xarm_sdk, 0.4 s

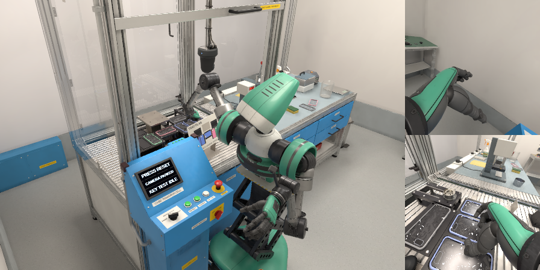R -109 -759 108, -1 -47 -88, -100 1 1, 38, tips 15 10 114, 15 83 115, 6 44 74, -10 40 66, -22 40 59. L 498 262 317, 69 -52 -50, -67 -73 -16, 96, tips 15 12 123, 21 -106 124, 4 -106 125, -13 -107 122, -28 -104 102. Base. Camera 1105 687 1093, -59 -63 -51, -74 68 1
right.set_servo_cartesian([-109.3, -759.2, 108.0, 179.6, -28.0, -90.5])
right.set_gripper_position(339)
right.move_thumb(14.7, 10.1, 113.9)
right.move_index(15.2, 83.2, 115.0)
right.move_middle(6.5, 43.6, 74.3)
right.move_ring(-10.1, 39.7, 65.8)
right.move_little(-21.7, 39.6, 59.2)
left.set_servo_cartesian([498.5, 261.9, 316.8, -162.0, -58.3, -58.1])
left.set_gripper_position(850)
left.move_thumb(15.0, 12.0, 123.1)
left.move_index(21.1, -105.6, 124.2)
left.move_middle(3.9, -106.2, 125.3)
left.move_ring(-12.6, -106.9, 121.5)
left.move_little(-28.1, -104.4, 102.2)
base.move(0.0, 0.0, 0.0)

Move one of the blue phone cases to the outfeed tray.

right.set_servo_cartesian([-122.0, -759.5, 97.7, 179.2, -28.3, -90.6])
right.set_gripper_position(341)
right.move_thumb(14.8, 9.9, 113.9)
right.move_index(14.5, 82.9, 114.9)
right.move_middle(6.6, 43.6, 74.2)
right.move_ring(-10.1, 39.8, 65.7)
right.move_little(-21.5, 39.5, 59.1)
left.set_servo_cartesian([498.4, 262.0, 316.7, -162.0, -58.4, -58.1])
base.move(0.1, -0.2, 0.0)
